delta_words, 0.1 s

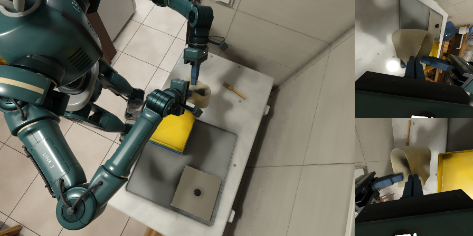R 51 572 275, 42 75 50, -15 61 -78, 2. L 73 565 323, -3 76 -64, -45 -59 -67, 2. Base. Camera 779, 2 95 30, 100 -2 0

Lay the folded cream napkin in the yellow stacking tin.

R left 7 down 4 near 11 cw 2 close 1 L left 7 down 2 near 11 close 1
